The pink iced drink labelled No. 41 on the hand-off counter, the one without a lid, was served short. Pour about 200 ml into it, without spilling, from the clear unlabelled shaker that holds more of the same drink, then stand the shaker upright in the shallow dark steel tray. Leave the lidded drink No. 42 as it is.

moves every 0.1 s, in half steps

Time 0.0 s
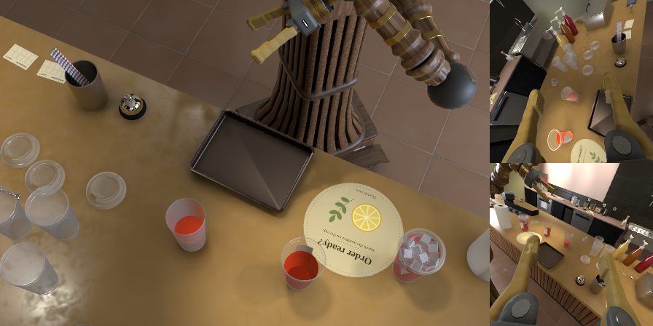C565 R458741535508516402400501492100e486722660 L501740429417550476492533594100e607753413

R505498505 L506500501
L500498498
L491502493502498502500
L477518483502496502500
L464536475503492504500
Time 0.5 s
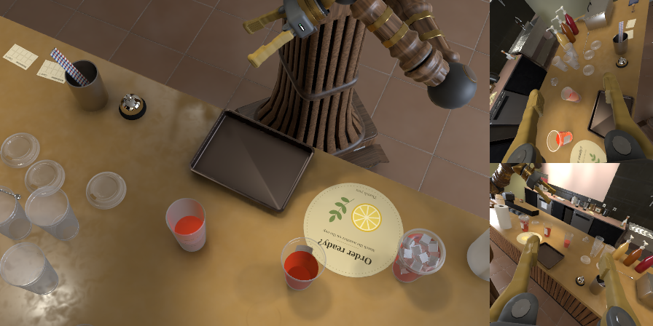C565 R458741535508515402400501492100e486722660 L499742427417550475491532594100e606753413

L456562464503486508500
L453588454505482509500
R505496505 L456608450508476513500
L462620447508474515500
L470628448511470517500
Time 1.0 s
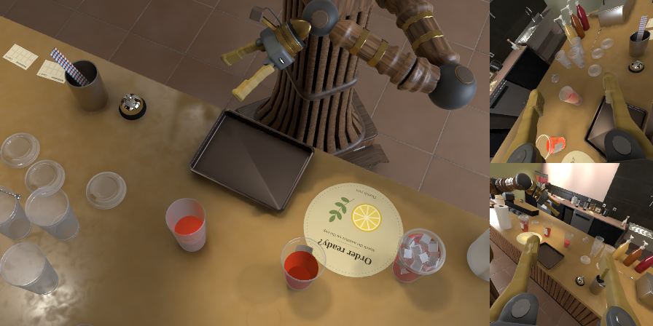C565 R458741535508515402400501492100e486722660 L489760418418545465476527593100e607754413

L476630447511468517500
L480634448511466517500
Re476492477 L484634448511466517500e409420471
L486636447511466519500
L488636449511466519500
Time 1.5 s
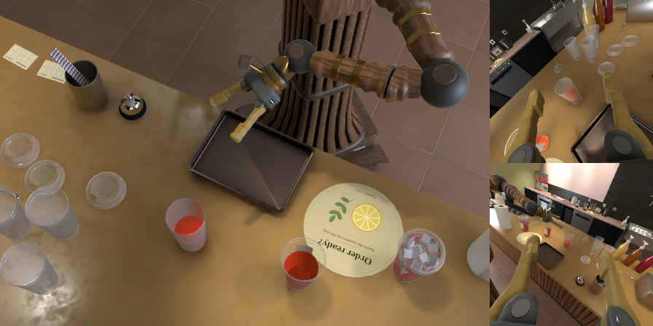C565 R458741535508515402400501492100e486722660 L484786407423539449452517586100e601748411

L487636451511468519500
L489634451511470517500
L491632451511470517500
L495634450510472515500
L496632448508474513500
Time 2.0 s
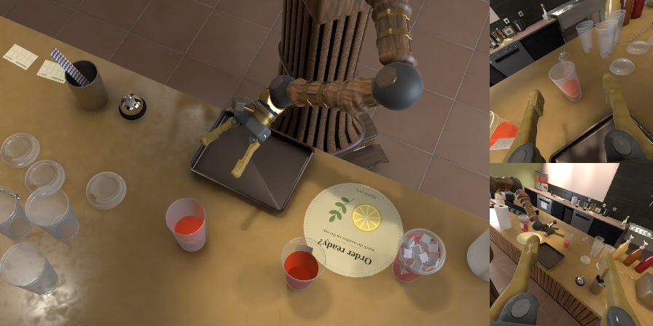C565 R458741535508515402400501492100e486722660 L481813397431535437434505575100e577744407

L498630448508478511500
L501616451505484507500
L502600459
L505574467502496502500
L507550477
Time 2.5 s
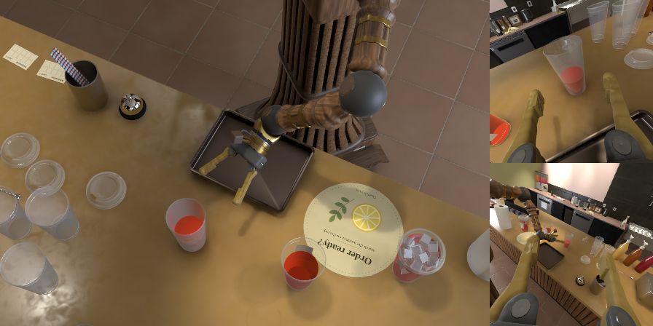C565 R458741535508515402400501492100e486722660 L480834388435534432428500569100e562753409

L506528487
hold
hold
L504500499
hold
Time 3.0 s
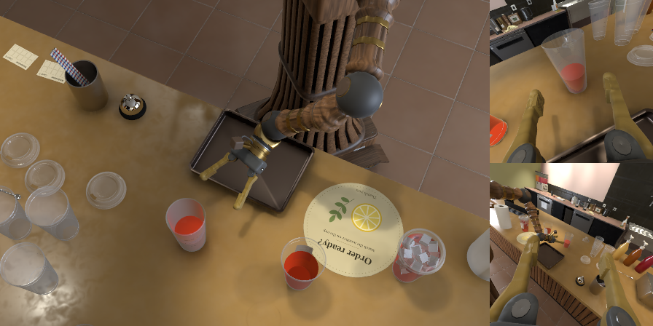C565 R458741535508515402400501492100e486722660 L480836387435534432428500569100e561755410

hold
hold
hold
hold
L508496501
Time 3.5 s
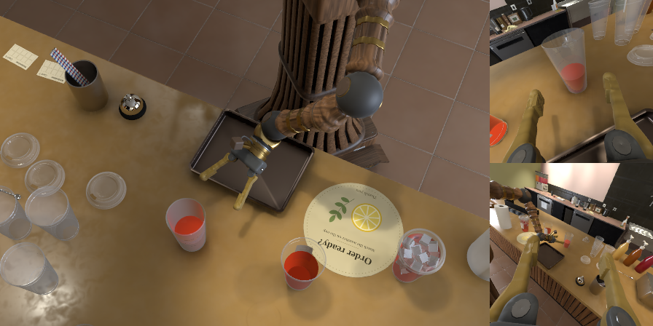C565 R458741535508515402400501492100e486722660 L480836387435534432428500569100e561755410

hold
hold
hold
hold
L497504494
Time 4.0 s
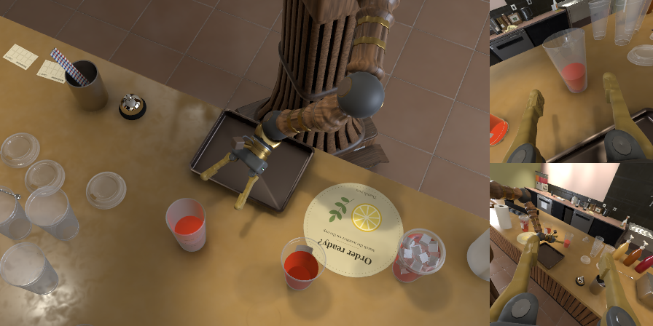C565 R458741535508515402400501492100e486722660 L481836387435534432428500569100e561755409

L490510485
L476522473
L464532459
L452540447
L442544438
